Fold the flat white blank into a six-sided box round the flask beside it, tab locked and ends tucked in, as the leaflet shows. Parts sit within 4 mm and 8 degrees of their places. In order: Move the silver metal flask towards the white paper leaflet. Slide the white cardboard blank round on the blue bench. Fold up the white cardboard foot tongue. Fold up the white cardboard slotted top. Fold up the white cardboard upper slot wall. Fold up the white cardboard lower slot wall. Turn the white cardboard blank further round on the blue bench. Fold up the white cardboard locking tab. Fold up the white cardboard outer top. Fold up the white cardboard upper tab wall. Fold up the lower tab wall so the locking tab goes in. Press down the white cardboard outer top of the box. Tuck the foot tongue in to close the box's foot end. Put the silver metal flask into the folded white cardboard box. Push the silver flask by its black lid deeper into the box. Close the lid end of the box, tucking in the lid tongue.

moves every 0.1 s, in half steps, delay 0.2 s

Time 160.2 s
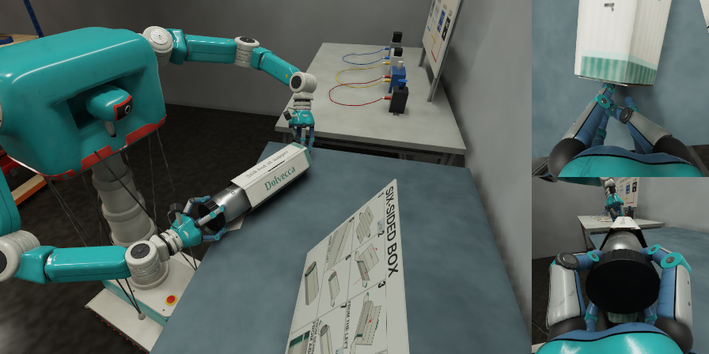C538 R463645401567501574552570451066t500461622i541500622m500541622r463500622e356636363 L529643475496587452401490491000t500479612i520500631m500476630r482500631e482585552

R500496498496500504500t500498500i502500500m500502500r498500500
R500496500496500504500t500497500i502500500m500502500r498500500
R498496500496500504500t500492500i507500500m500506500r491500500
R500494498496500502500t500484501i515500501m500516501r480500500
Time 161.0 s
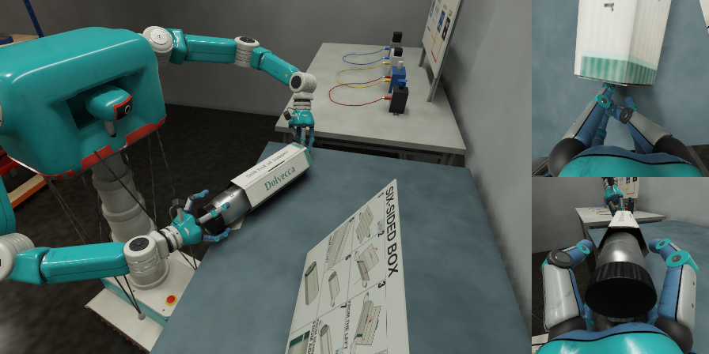C538 R464644401567509574548570447105t500443623i558500623m500562623r439500623e356633359 L529643475496587452401490492000t500479612i520500631m500476630r482500631e482585552

Rt500499500
hold
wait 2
R483498483
R464498464
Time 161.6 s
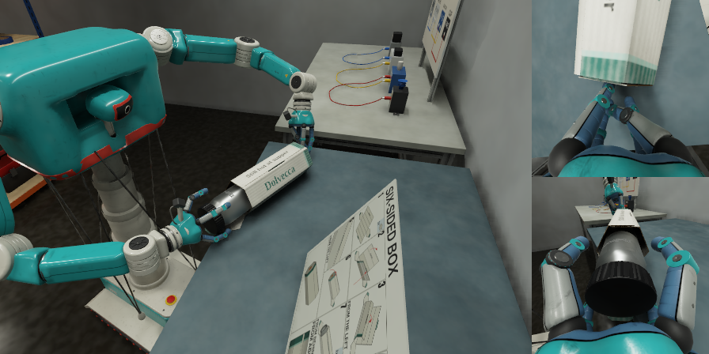C538 R464644401567510574548570447107t500440623i560500623m500561623r440500623e356632358 L529643475496587452401490492000t500479612i520500631m500476630r482500631e482585552

R452498450
R450500448
R466498466
R487496489
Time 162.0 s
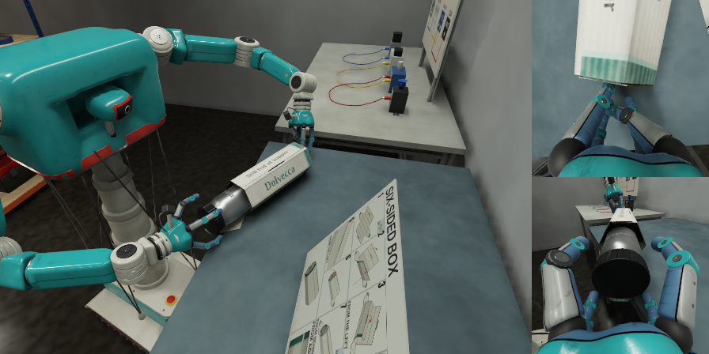C538 R458644394567510573548570447107t500440623i560500623m500561623r440500623e350632355 L529643475496587452401490492000t500479612i520500631m500476630r482500631e482585552

Li499500500
Li501500500
Rt500501500
Rt500513504i496500503m500496503r504500503
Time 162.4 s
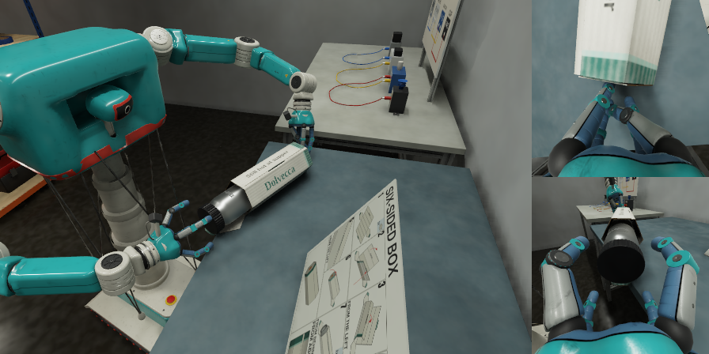C538 R453644390567510574548570447107t500440623i560500623m500561623r440500623e346631354 L529643475496587452401490491000t500479612i519500631m500476630r482500631e482585552

Rt500535506i482500507m500482507r518500507
Rt500555501i468500508m500468508r532500508 Li502500500
Rt500565487i462500504m500462505r538500505
Rt500550481m500472502r528500501 Li502500500
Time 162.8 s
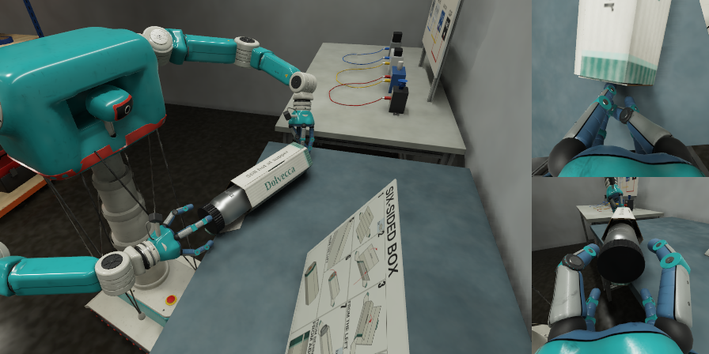C538 R453644390567510574548570447077t500462629i552500628m500552628r448500628e346631354 L529643475496587452401490492000t500479612i517500631m500476630r482500631e482585552

Rt500529484i483500499m500482499r517500499
Rt500510493m500492499r507500499
Rt500505496m500495499r504500500 Li504500501
R498498500496502496500t500504497 L498496500i504500501
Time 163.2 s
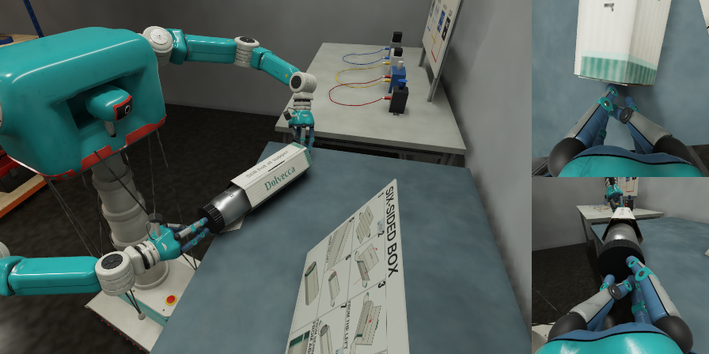C538 R453644390567510574548570447000t500518615i520500631m500524632r479500631e346631354 L529643475496587452401490492000t500479612i514500630m500476630r482500631e482585552

R496498500481514485500 L496496498i504500501
R494496502467528472500m500496499 L494496496i503500500
R492494502458532464500 Li503500500
R492494502456534462500m500494499 Li501500500
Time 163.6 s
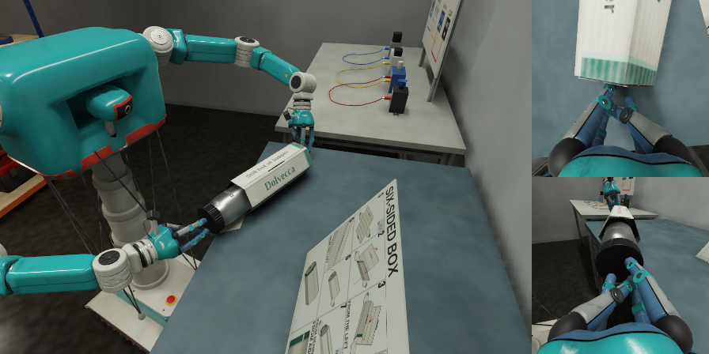C538 R453644390573512568549561437000t500518615i518500631m500524632r481500631e344632354 L528643474496587452401490491000t500479612i517500631m500476630r482500631e482585552

R492496504456534462500 Li504500501
R494498506458534464500
R503496512462530468500
R513496521469524473500t500503497m500497499 Li502500500
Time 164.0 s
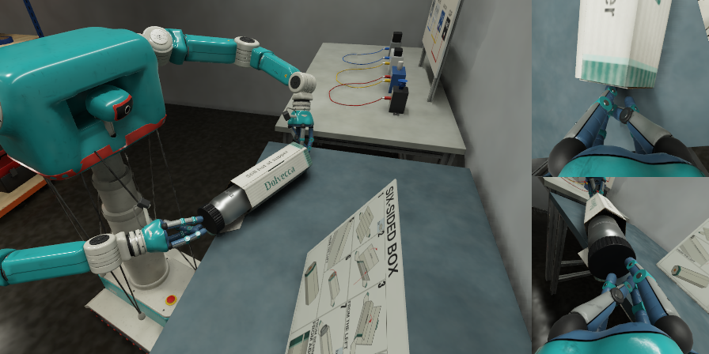C538 R452644390590507543541522412000t500518615i518500631m500524632r482500631e333637360 L528643474496587452401490492000t500479612i515500630m500476630r482500631e482585552

R524496533483514485500 Li502500500
R534496542t500505496m500495498e534518536
R540496544t500506495r504500499e540518544
R538496542500500500500m500493498e538516548
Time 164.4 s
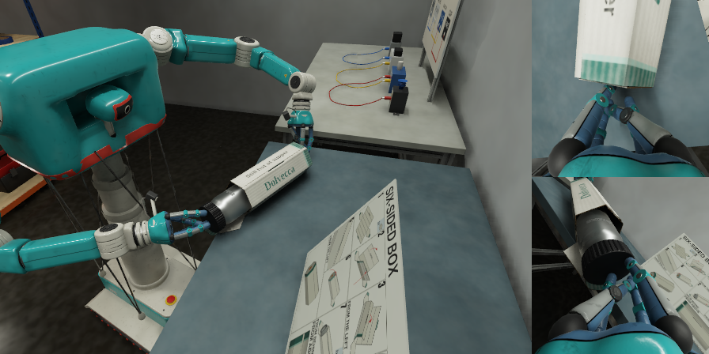C538 R456644394596499529529499404000t500519614i518500631m500524631r482500631e332643371 L528642474496587452401490491000t500479612i517500630m500476630r482500631e482585552

R521496527t500502498m500496499r503500499 Li502500500
R502498506t500502498 Li502500500m500504500
R475502477t500501498r496500500
R454506458r496500501e456488460 Li501500500m500504500
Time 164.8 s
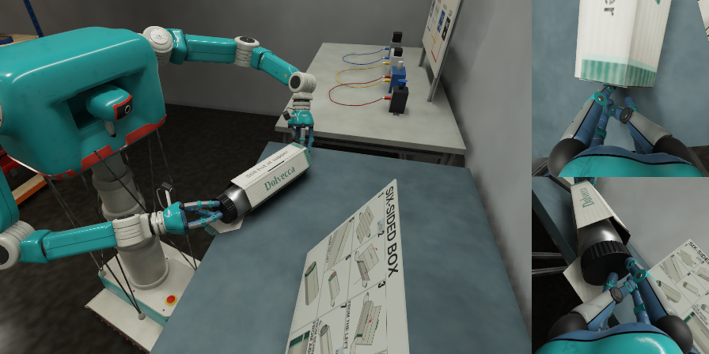C538 R463643401596498528528499404000t500520614i518500631m500523631r486500630e340646380 L528642474496587452401490491000t500479612i517500630m500476630r482500631e482585552

R452516454t500502497e450500496 Lm500503499
R460526464500500500500t500504497e460512534 Li501500501m500503499
R479546481t500503497
R494558496t500503498 Li500500501m500503500
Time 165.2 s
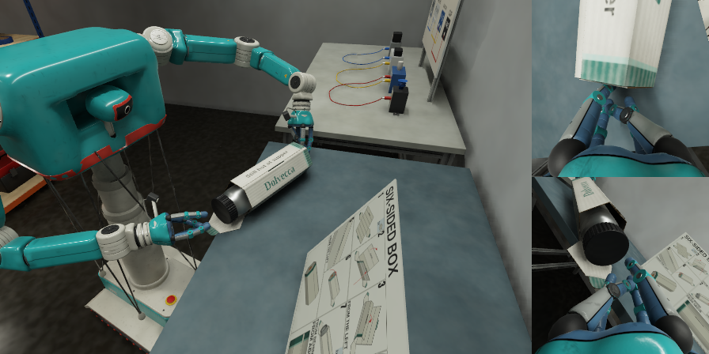C538 R454646393596499529529500404000t500519613i518500631m500523630r482500631e332645376 L528643474496587452401490491000t500480612i517500630m500475631r482500631e482585552

R500538504 Li501500500
R500512504 Li499500499
Rt500502498 Li501500500
R498498500 Li499500499
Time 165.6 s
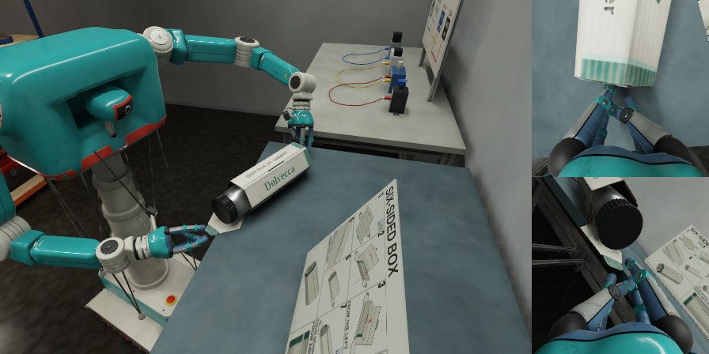C538 R453656392596498529529500404000t500519614i518500631m500523630r482500631e331648387 L528643474496587452401490491000t500480612i516500631m500475631r482500631e482585552

Li505500501
Lt500499499i505500501m500503499
Rt500503497
Lm500503499
R502498502 Lm500503499
R508496510 Lm500504499
R515494515498500500500
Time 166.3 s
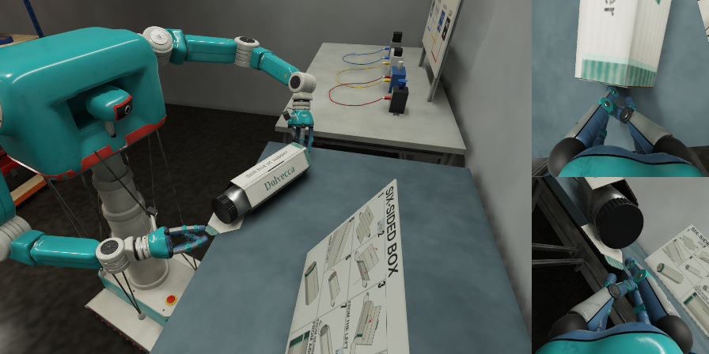C538 R452656392596499529529500404000t500519613i518500631m500523630r482500631e331648388 L528642474496587452401490492000t500480612i513500630m500475631r482500631e482585552

R511488512
R504484506t500503497
R500480502t500503498
R500478502
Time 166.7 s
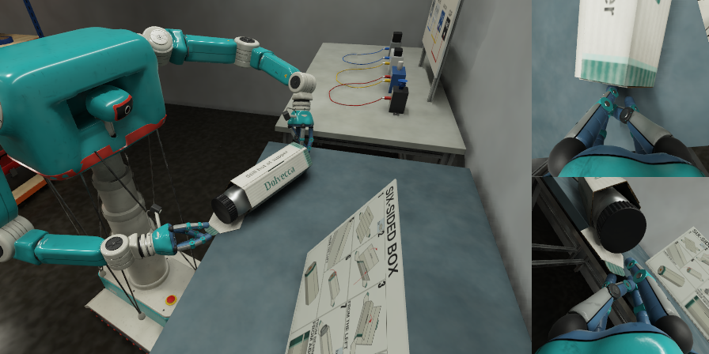C538 R455655394596499529529499404000t500519613i518500631m500523630r482500631e332648387 L528643474496587452401490492000t500480612i513500630m500476630r482500631e482585552

R502478504
R504480508t500502498
R506484510r502500499
R509488512m500496500
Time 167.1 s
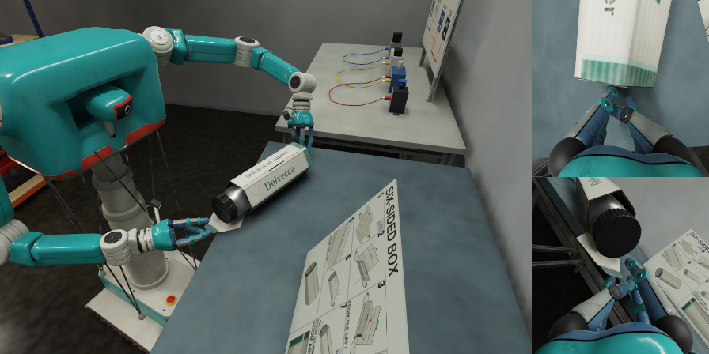C538 R455651394596499529529499404000t500519613i518500631m500523630r481500631e332647383 L528643474496587452401490492000t500480612i513500630m500476630r482500631e482585552

R511490514r501500499
R511492514r501500499 Li505500501
Rt500503497m500493498r502500499
R500496502m500494499r501500500
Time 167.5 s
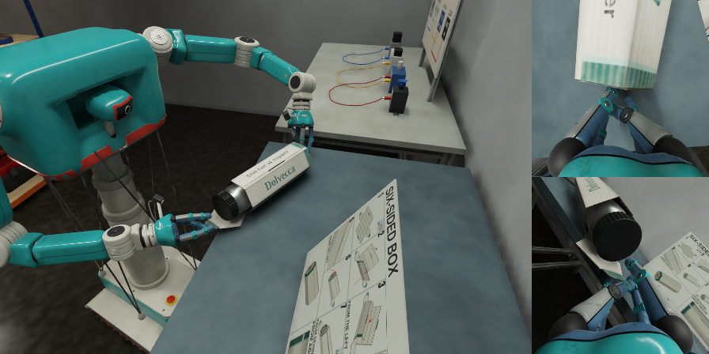C538 R457649397596499529529499404000t500519614i518500631m500524631r481500631e334647380 L528642474496587452401490491000t500480612i513500630m500476630r482500631e482585552

R492490492498500502500m500494498r499500501
R487482485m500494498r500500501e488486463 Li506500501
R491470486496500502500r503500500e493492482 Li505500501
R502464498494500504500m500497500r507500499e503506518 Li503500501
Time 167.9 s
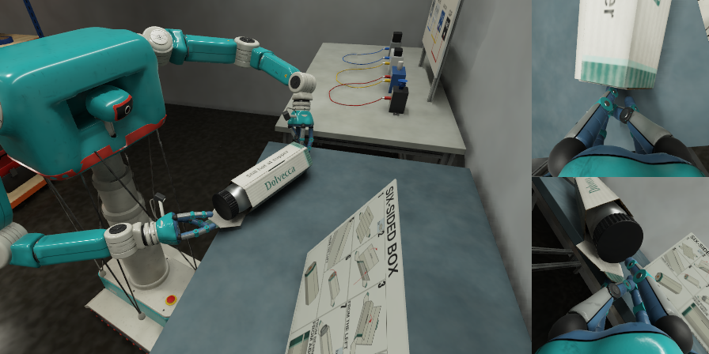C538 R457649397596500529529499404000t500519614i518500631m500523631r479500631e334646378 L528643474496587452401490491000t500480612i514500630m500476630r482500631e482585552

R521476519r506500499e522516545 Li504500501
R538490538t500502498r506500499e539516554
R542494546t500503497m500496499r506500498e542512548 Li504500500
R538494546t500502498m500495498e540508540 Lt500498499m500504500
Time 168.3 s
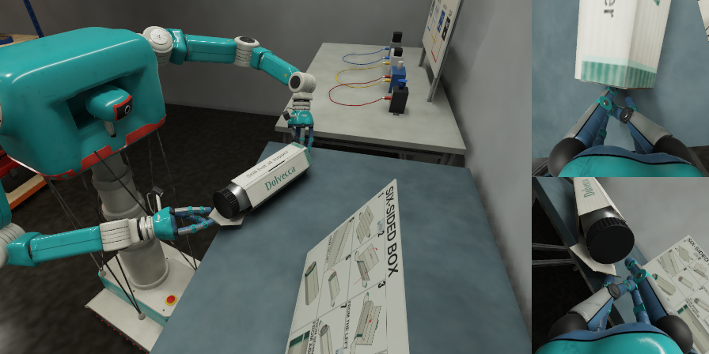C538 R458643396596503528528496404000t500519613i518500631m500524631r479500632e335646380 L528642474496587452401491491000t500480612i514500630m500476630r482500631e482585552

R532498537t500503497m500495498r498500500e534504534 Li505500500
R530498537t500502498m500497499r497500501e532502533 Lt500499499i507500501m500504500
R532498537t500502498r497500501 Lt500500499m500504499
R530496535m500497500 Li507500502m500503499
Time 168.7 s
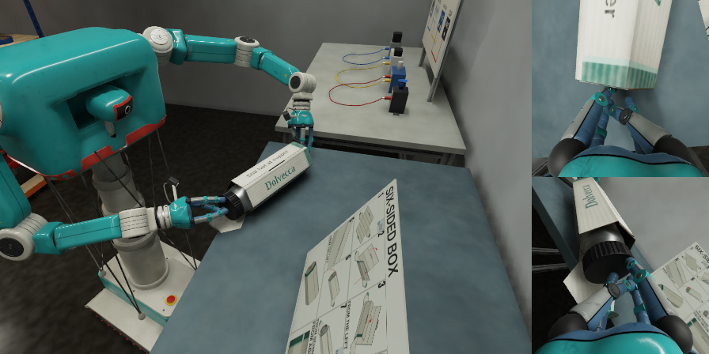C538 R467643405596503528528497404000t500519613i518500631m500523630r485500630e344648389 L528643474496588452401490491000t500480613i514500629m500475631r482500631e482585552

R517498521 Lt500499499i507500501
R504498508 Lt500498498i506500501m500503500
Rt500503498 Li506500501
Li508500502
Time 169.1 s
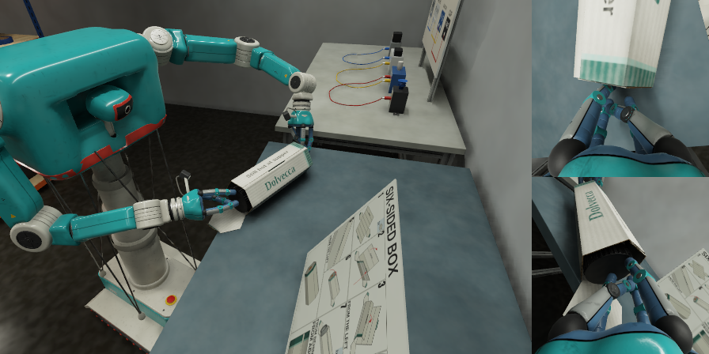C538 R473643412596503528528497404000t500519613i518500631m500523631r482500631e350648395 L528643474496588452401490491000t500480613i518500630m500476631r482500631e482585552

Lm500503499
Rt500502498
Li504500501m500503499
Li501500500m500503499
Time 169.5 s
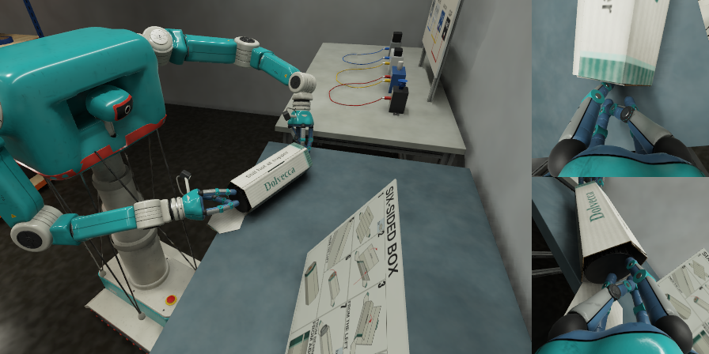C538 R473643412596503528528497404000t500519613i518500631m500524631r482500631e350648395 L528643474496587452401490491000t500480612i522500631m500475631r482500631e482585552

Lm500504500
Lt500498499i500500501
R504496504
R506496508 Li499500500m500503499
R506498508 Lt500499499i496500499m500503499
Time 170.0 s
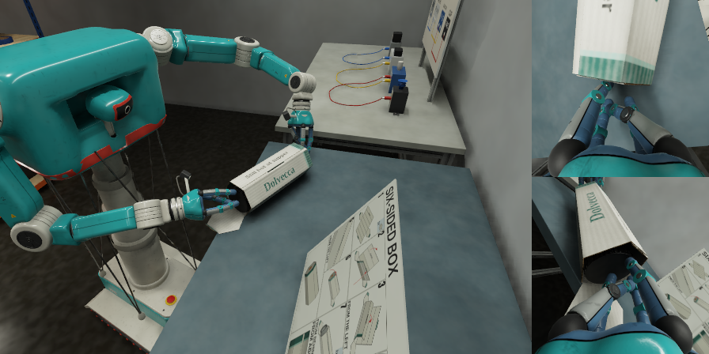C538 R473643412596503528528497404000t500519613i518500631m500524631r482500631e350648395 L528642474496587452401490491000t500480613i522500631m500475631r482500631e482585552

R504498506
Lm500504499
R494498496i500500499
R469496469
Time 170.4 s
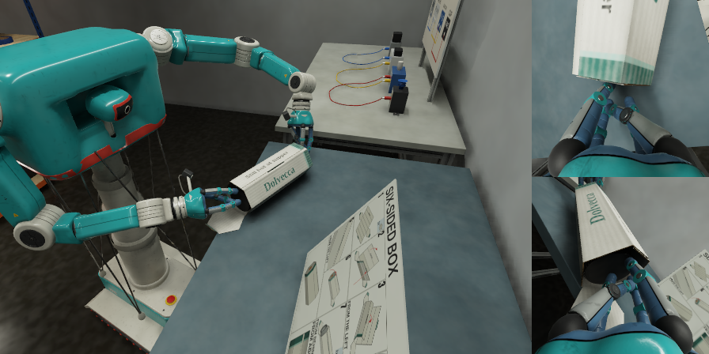C538 R474643413596503528528497404000t500519613i518500631m500524631r482500631e351648396 L528642474496587452401490492000t500480613i519500631m500475631r482500631e482585552

R443496441500502502500
R433498429i501500501 L500496502
R433498427500502500500 L502498504
R435504431
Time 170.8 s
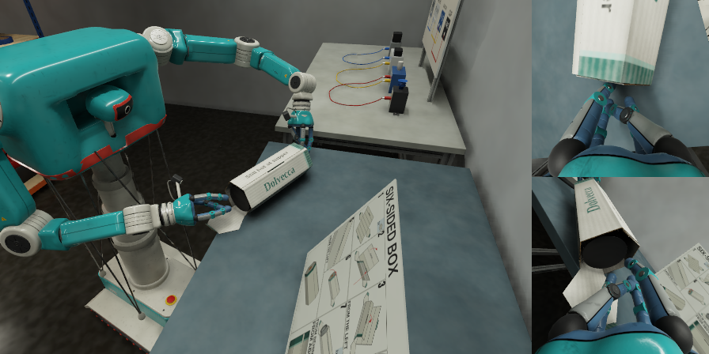C538 R466643404596504527528497404000t500519613i517500630m500524631r482500631e345648392 L528643474496587452401490492000t500480613i518500631m500476631r482500631e482585552

R441510443
R469522473502500498500e474460405
R496534500504502496500e520438379
R504540504m500497499e543436390
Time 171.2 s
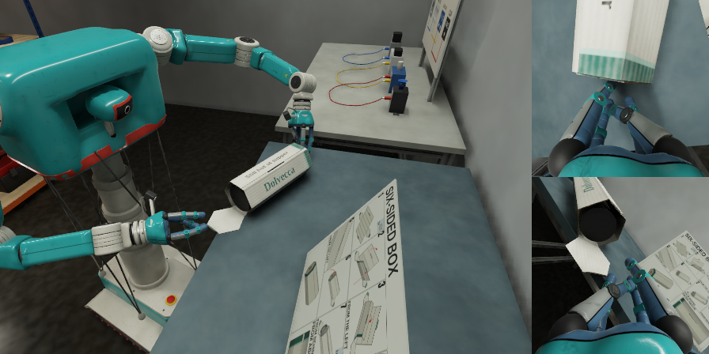C538 R453645392596504527527497404000t500519613i518500631m500524631r482500631e330645376 L528643474496587452401490492000t500480613i518500631m500476631r482500631e482585552

R500538504504500496500e539458438
R500528508
R500512508 L498496502
hold
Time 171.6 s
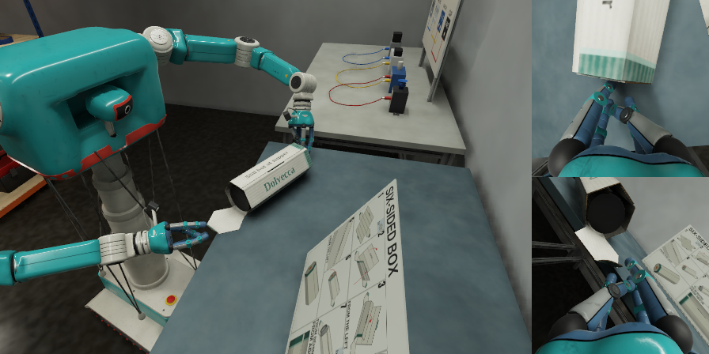C538 R454653393596500526526499404000t500519613i518500631m500523631r482500631e336634356 L529643474496587452401490491000t500480613i518500631m500476631r482500631e482585552

hold
hold
hold
Re508494490
Re519480475
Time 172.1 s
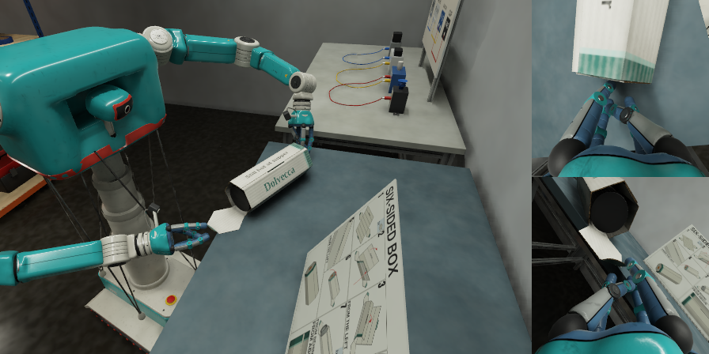C538 R454655393596500526526499404000t500519613i518500631m500523630r482500631e338633355 L528643474496587452401490492000t500480613i518500631m500476631r482500631e482585552

R498496500500500498500e528468465
Rm500496500e536462460
Re540458462
R500498500e544454466
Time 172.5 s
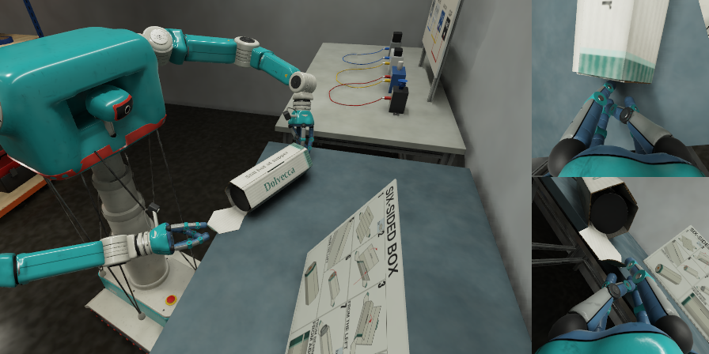C538 R454654393596499527527499404000t500519613i518500631m500524630r482500631e341629351 L529643474496587452401490491000t500480613i518500631m500476631r482500631e482585552

Rm500496499e549452470
Rm500494498e551452472
R498498498498500500500t500502498e551454478
Rm500497499e553452483
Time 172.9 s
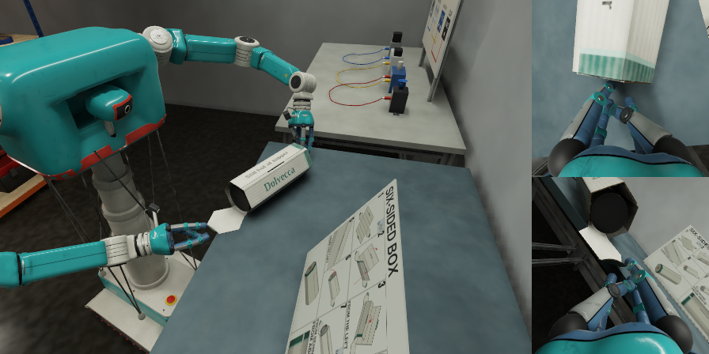C538 R454654393596499526526500404000t500519613i518500631m500524631r482500631e351620343 L529643474496587452401490491000t500480613i518500631m500476631r482500631e482585552

Re558452489
Re560454495
R500496502e560454499
R500496500e560454505
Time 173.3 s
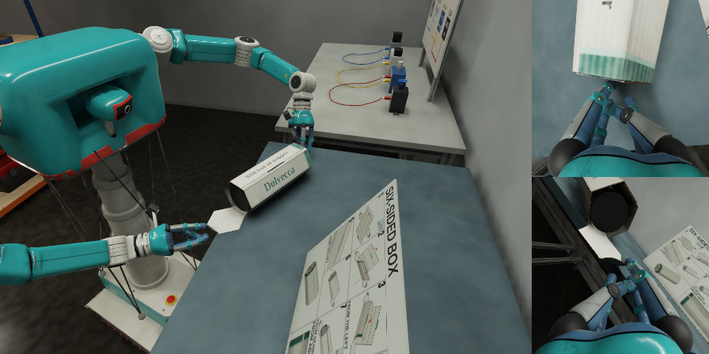C538 R454655393596500526526499404000t500519613i518500631m500523630r482500631e363610339 L528643474496587452401490491000t500480613i518500631m500476631r482500631e482585552

Re561456511
R500496500e545468512
hold
hold
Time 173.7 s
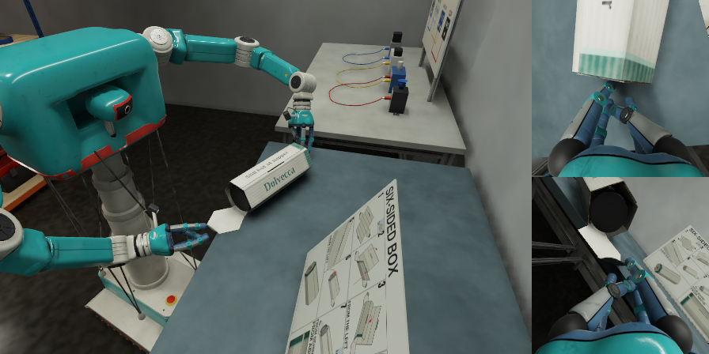C538 R454655393596500527527499404000t500519613i518500631m500523630r482500631e376600341 L529643474496587452401490491000t500480613i518500631m500476631r482500631e482585552

hold
hold
R511494518
R519490531t500502498
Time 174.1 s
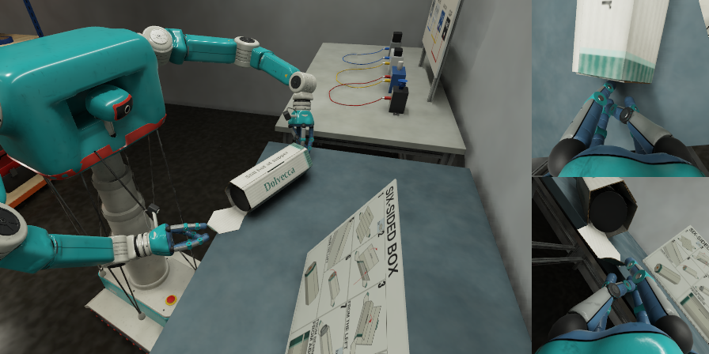C538 R454654393596500526526500404000t500519613i518500631m500523630r482500631e378598341 L529643474496587452401490491000t500480613i518500631m500476631r482500631e482585552

R517472525500500502500
R511454512e512468491
R508446510498500502500e512458489
R511446514496500502500e512462493 Lt500499499
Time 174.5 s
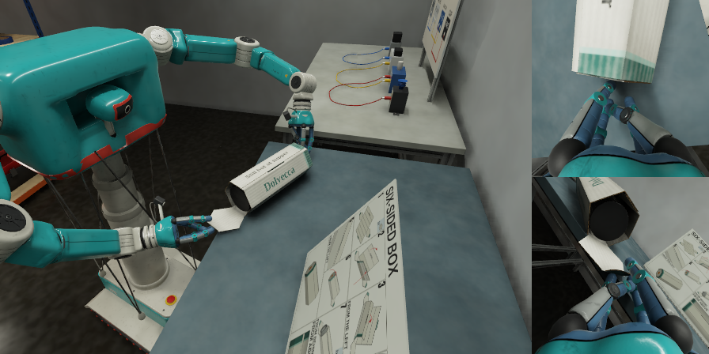C538 R458651398596501526526500404000t500519613i518500631m500523630r482500631e380598343 L529643474496587452401490491000t500480613i518500631m500476631r482500631e482585552

R517448519496500502500e514466497
R521454523e518472503
R525458527498500502500e522474509
R527462529496500504500e527472513
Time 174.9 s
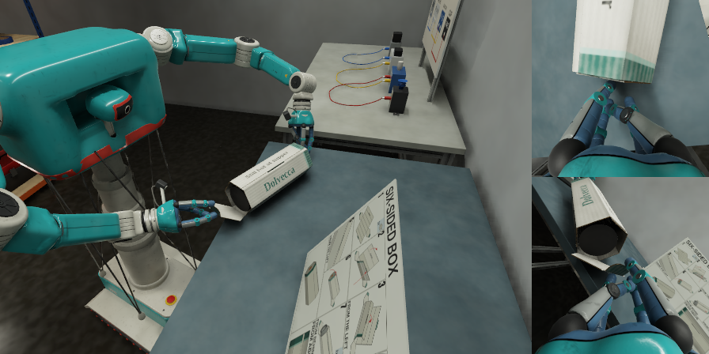C538 R461640401596503526526498404000t500519613i518500631m500523630r482500631e383590341 L528643474496587452401490491000t500480613i518500631m500476631r482500631e482585552

R521472521483500517500e531450513
R513484513471500527500e533430512
R506496508475500523500e529440515
R504502506483500517500
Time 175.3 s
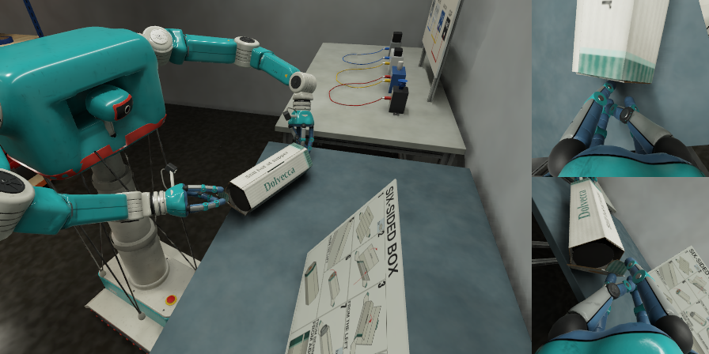C538 R466634406596514526527492404000t500519613i518500631m500523630r482500631e389582343 L529643474496587452401490491000t500480613i518500631m500476631r482500631e482585552

R504504504489500513500
R502502506490500508500i501500500m500496500
R504508506498502502500
R504514508504500496500
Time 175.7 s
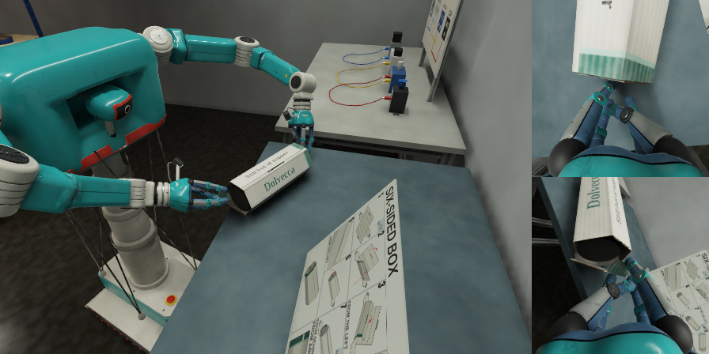C538 R467635407593528524529484406000t500519613i518500631m500523630r482500631e394572346 L529643474496587452401490491000t500480613i518500631m500476631r482500631e482585552

R504514508506500494500i498500499m500496499
R506510510502500498500m500493498
R511502516496500506500i497500499m500492498
R515496519491498512500t500502498m500489498
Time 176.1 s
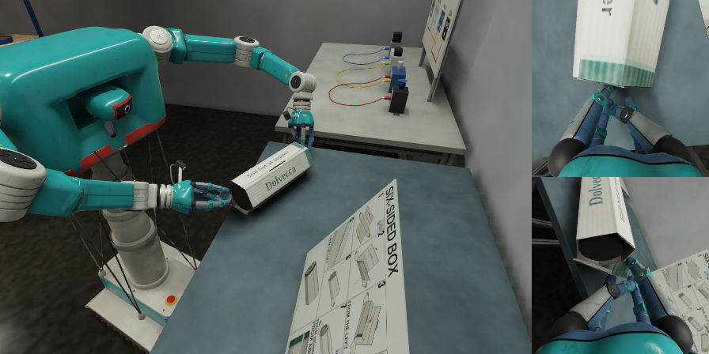C538 R468637408594526523527484405000t500519613i519500631m500525631r482500631e395575347 L528642474496588452401491491000t500480613i516500630m500476631r482500631e482585552

R511500516t500502498i499500500m500490499 Li503500501
Rm500486497
Ri499500500m500487498 Li504500501
R502508504i500500501 Li505500501
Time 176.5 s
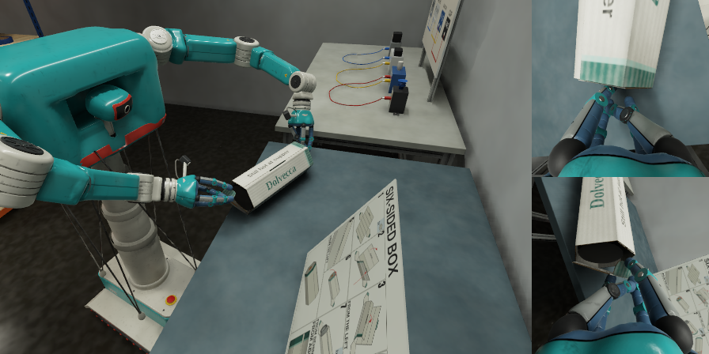C538 R470636410593530521528480406000t500520612i518500630m500526632r481500631e398571350 L528642475496587452401491491000t500480613i515500630m500476631r482500631e482585552

Rm500487497
Rm500486497 Li506500501
Rm500488497 Li506500502
Rm500487497r501500499
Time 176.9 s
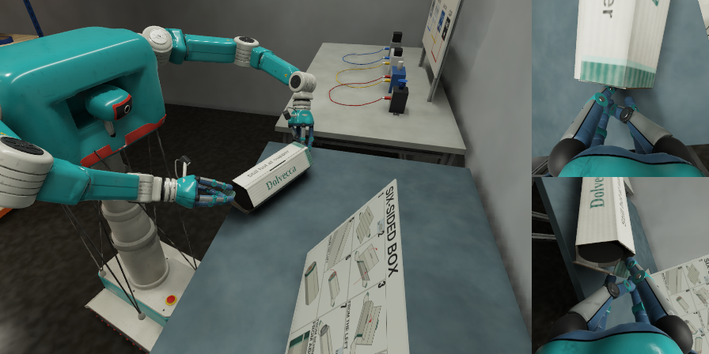C538 R470636410593530521528480406000t500519613i518500631m500525632r481500631e398571350 L528642475496587452401491491000t500480613i515500630m500476631r482500631e482585552

Ri501500500 Li507500502
R498500502t500502498m500485496
R496494498502500504500i500500499r502500499
R496494500500508500500i499500500m500484496r501500500 Li508500501
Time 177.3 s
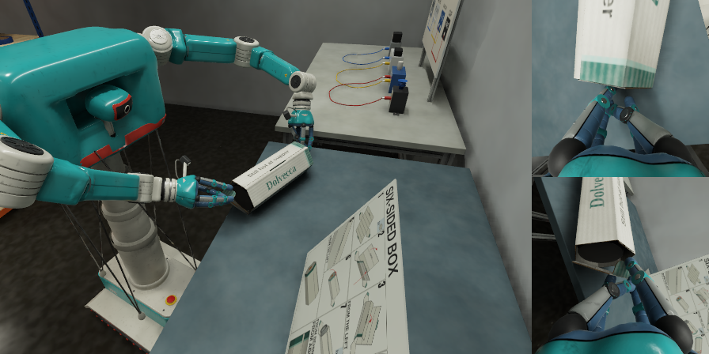C538 R470636410593530521528480406000t500519612i518500631m500525632r481500630e398571350 L529642475496588452401491491000t500480613i515500630m500476631r482500631e482585552

R496498504500516496500t500502498m500485495 Li508500501
R496500506498518494500m500493498
R496500506498520492500i501500500m500500499e517518521 Li507500501
R498498504498520492500t500502498i500500499m500501499 Li508500501
